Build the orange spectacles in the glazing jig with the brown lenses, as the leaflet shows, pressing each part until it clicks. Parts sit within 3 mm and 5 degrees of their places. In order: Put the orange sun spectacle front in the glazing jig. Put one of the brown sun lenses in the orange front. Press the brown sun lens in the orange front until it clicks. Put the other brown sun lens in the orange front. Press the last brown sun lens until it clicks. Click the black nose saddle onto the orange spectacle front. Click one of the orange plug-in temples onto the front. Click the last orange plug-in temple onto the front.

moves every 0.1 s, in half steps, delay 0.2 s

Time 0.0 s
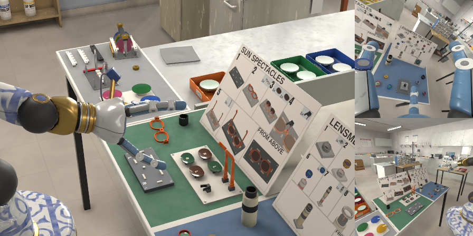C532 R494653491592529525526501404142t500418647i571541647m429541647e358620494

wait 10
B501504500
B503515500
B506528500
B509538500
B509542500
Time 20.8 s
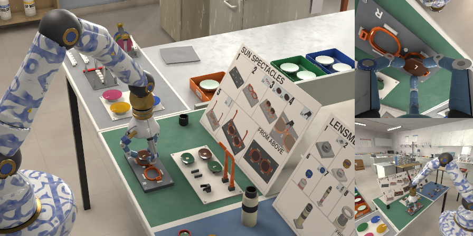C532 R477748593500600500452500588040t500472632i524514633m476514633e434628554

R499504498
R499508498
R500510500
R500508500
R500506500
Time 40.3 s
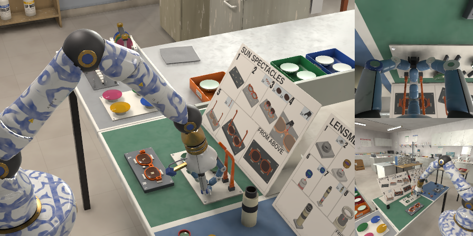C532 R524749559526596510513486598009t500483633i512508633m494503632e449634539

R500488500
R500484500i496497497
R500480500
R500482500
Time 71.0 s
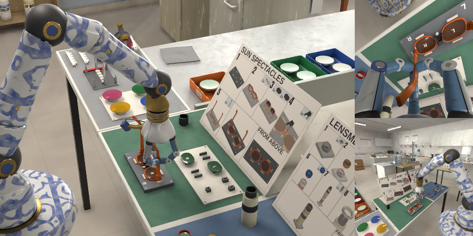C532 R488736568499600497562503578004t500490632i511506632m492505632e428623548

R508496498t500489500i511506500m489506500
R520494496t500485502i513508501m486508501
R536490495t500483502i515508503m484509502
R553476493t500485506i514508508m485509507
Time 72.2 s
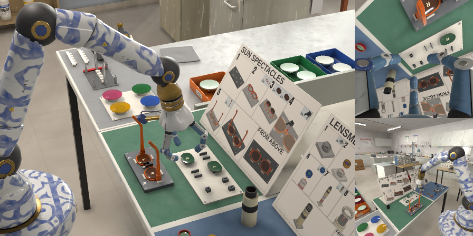C532 R507718560524597504560482578059t500463639i533519639m467519640e421617538

R520472457507500471500
R514474466506500477500
R511476474503500485500
R506486486
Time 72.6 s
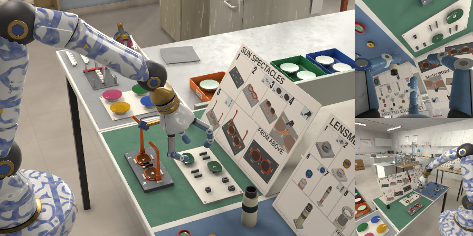C532 R512711551542590509555466577059t500462640i533519639m467519640e416614532

R503494494
hold
hold
hold
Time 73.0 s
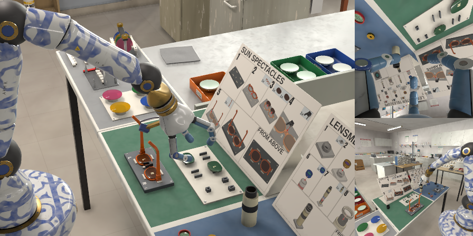C532 R513708548548587510552462576059t500462640i533519639m467519640e413613530

hold
hold
hold
hold
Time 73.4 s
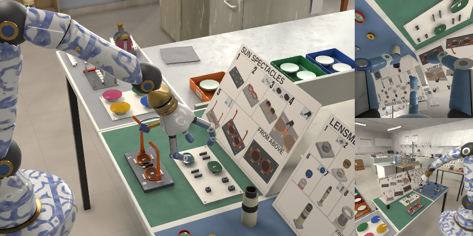C532 R513708547548587510552462576059t500462640i533519639m467519640e413613530

hold
hold
hold
hold
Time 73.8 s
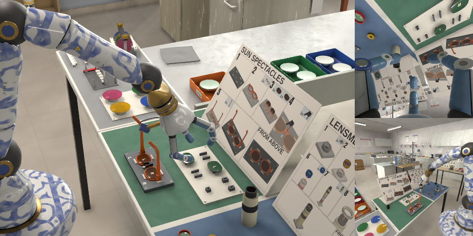C532 R513708547548587510552462576059t500462640i533519639m467519640e413613530

done
